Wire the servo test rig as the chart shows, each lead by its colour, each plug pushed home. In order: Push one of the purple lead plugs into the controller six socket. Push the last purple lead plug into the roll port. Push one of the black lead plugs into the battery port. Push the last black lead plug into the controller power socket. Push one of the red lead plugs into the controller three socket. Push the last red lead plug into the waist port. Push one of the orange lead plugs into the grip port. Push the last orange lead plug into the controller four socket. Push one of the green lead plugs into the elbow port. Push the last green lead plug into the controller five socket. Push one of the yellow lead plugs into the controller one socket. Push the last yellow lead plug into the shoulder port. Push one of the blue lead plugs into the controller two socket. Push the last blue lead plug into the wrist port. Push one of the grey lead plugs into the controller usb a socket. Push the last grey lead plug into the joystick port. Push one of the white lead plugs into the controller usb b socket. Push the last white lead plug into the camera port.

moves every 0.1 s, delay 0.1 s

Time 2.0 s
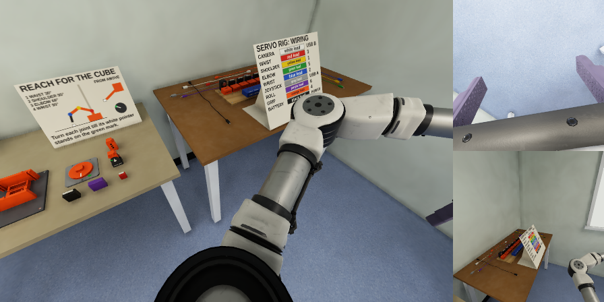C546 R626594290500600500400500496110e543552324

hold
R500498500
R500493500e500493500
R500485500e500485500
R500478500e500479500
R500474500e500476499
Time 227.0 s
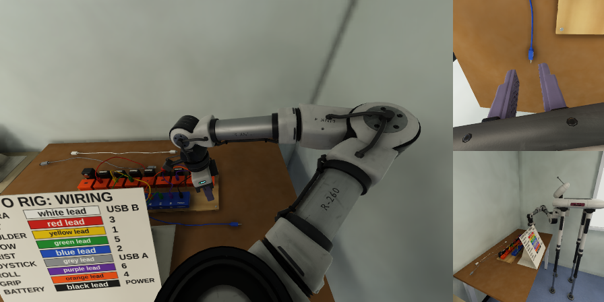C546 R489624321520597485480519596026e561548308

R534537490506511488500e510518497
R521546494507511488500e497517512
R511547497507511488500
R504541498507511488500
R500532500506510489500
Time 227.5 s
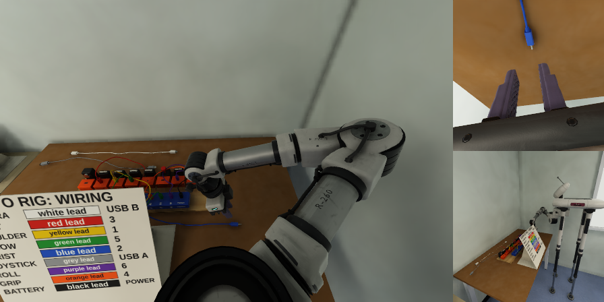C546 R502646317538592491504508600026e563556309

R499522500505509492500e476506523
R500514500504506494500e484500515
R500506500
hold
hold
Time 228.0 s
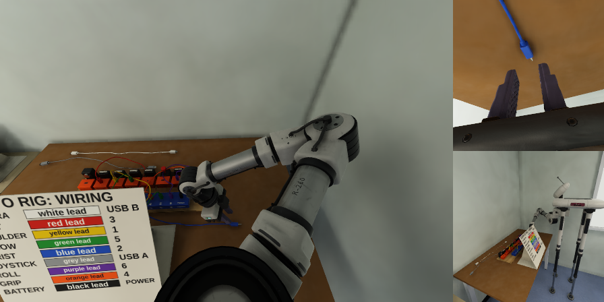C546 R502654317548587492516500599026e553560319

hold
R505506499499500496500
R510513498499500491500
R512522498498500487500
R511527497497500485500
R507524498498500486500
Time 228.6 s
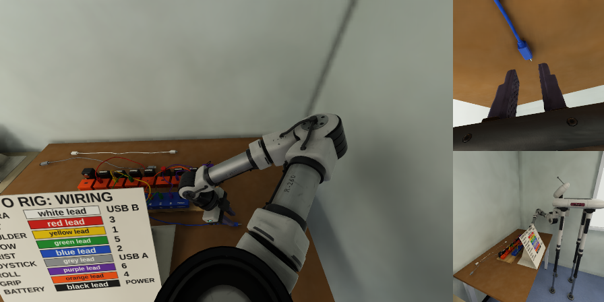C546 R505660316557581491516500599026e548564324

R502517499499500489500
R500508500499500494500
R500502500
hold
hold
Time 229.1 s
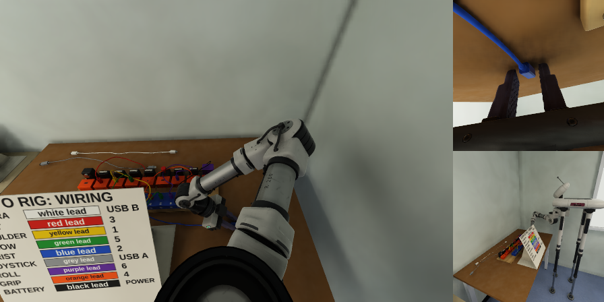C546 R507667316570570488516500599026e538572330

R500500500500500500474
hold
hold
hold
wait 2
R500496500500500501500
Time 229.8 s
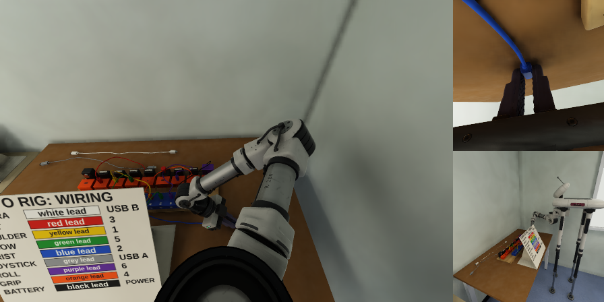C546 R507667316570570488516500599011e538572330

R500489500501500503500
R500479500501501506500
R500469500502502511500
R499460502502502514500e537464470
R497453504503502515500e537462463
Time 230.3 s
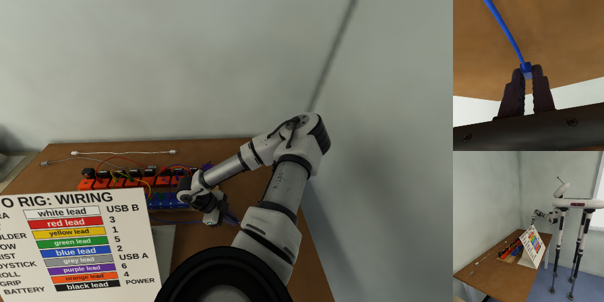C546 R507659316563577489517500598011e545563325

R491451509503502515500
R484454516503502515500
R477462524503502515500
R471472532503502515500
R466482536503502516500
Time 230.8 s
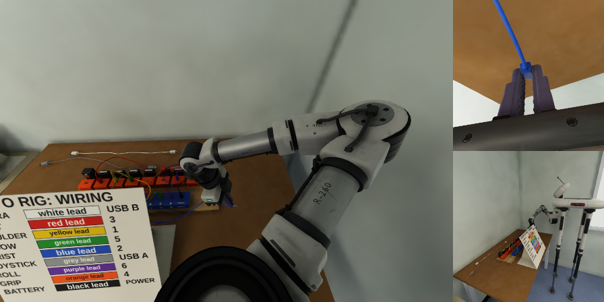C546 R500635323538592492521499598011e560547309

R463491538503502516500
R461496538504501515500
R460499536504501515500
R457500533504502515500
R455501530504502516500
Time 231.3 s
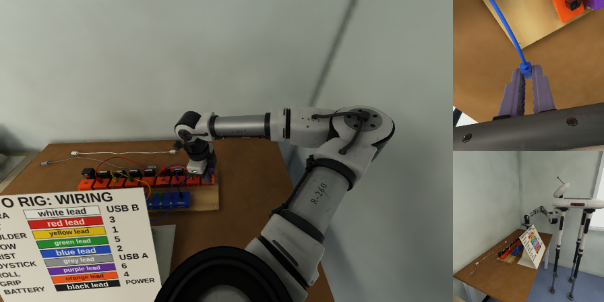C546 R481629342511599497524500597011e557553313

R453501526505502516500
R451500522505502515500
R448500517505502515500
R447501513505502516500
R447501509505502516500
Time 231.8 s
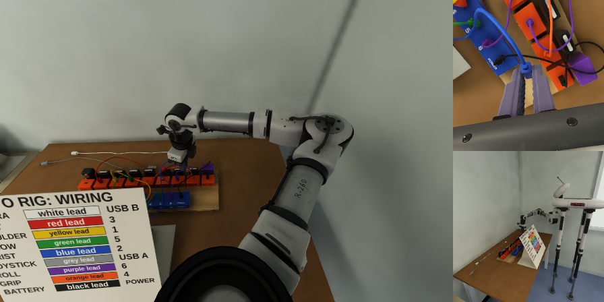C546 R455629355483598505527500596011e549563322

R446502506505502515500
R446505504505502515500e481524514
R447509504505502515500
R451517503505502516500
R457528502505502516500
